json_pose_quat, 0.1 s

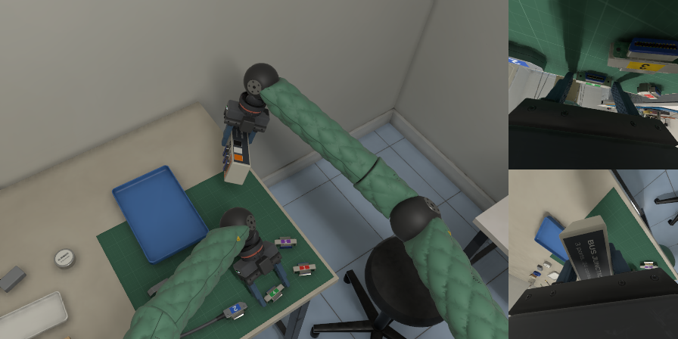R 1001 -404 970, 7 36 -93, -66 -68 -31, 50. L 668 -229 818, -68 4 -73, -6 -100 0, 71. Camera 386 155 2022, 40 -42 -82, -69 -72 3
{"right": {"position": [1.001, -0.404, 0.970], "rotation": [0.185, -0.916, 0.354, 0.036], "gripper": 0.050}, "left": {"position": [0.668, -0.229, 0.818], "rotation": [0.011, -0.930, 0.027, 0.367], "gripper": 0.071}}

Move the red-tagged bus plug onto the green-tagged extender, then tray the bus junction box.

{"right": {"position": [1.002, -0.405, 0.971], "rotation": [0.187, -0.916, 0.354, 0.037], "gripper": 0.040}, "left": {"gripper": 0.031}}
